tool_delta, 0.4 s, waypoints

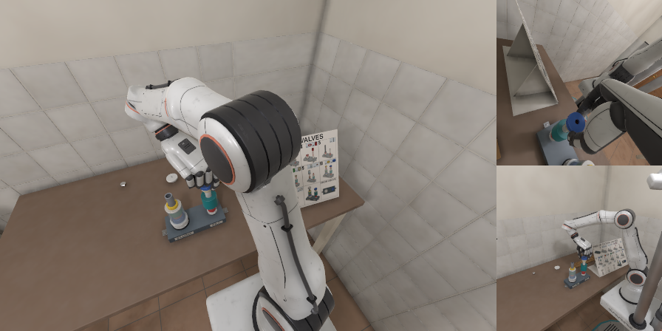R -144 522 434, 1 100 2, 84 0 -55, 27, tips 21 33 177, 22 99 178, 9 64 89, -14 60 80, -31 59 72. Base. Camera 737, 0 71 70, 100 0 0

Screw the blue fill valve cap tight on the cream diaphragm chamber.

R502500501499499544501t500499500i500501500m500499500r500499500l500500501 B500500500
